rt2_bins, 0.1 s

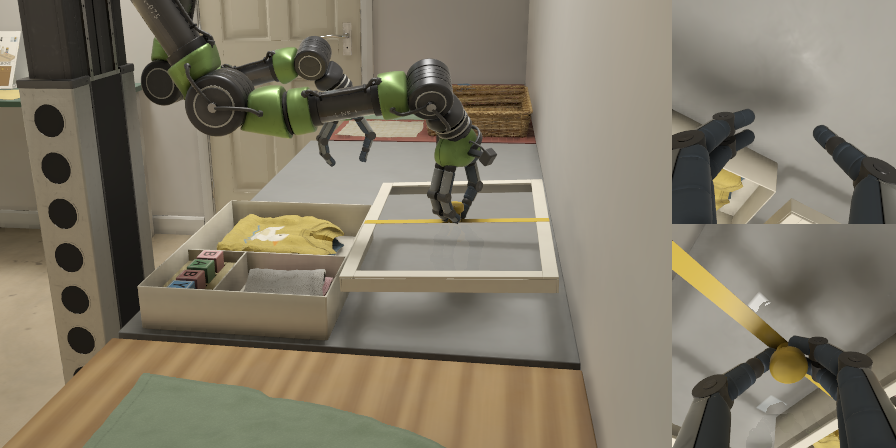R 649 -110 135, 0 0 -100, -62 -79 0, 11, tips 0 -14 143, 12 13 145, -12 16 146. L 373 249 138, 0 0 -100, 86 50 0, 59, tips 0 39 145, 12 -37 146, -12 -37 146. Base. Camera 751 -1420 560, -22 92 -32, 97 23 -3

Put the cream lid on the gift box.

0 127 128 128 127 129 128 255 128 128 128 128 128 128 128 128 128 128 128 128 128 128 128 135 128 128 128 128 128 128 128 128 128 128 128 128
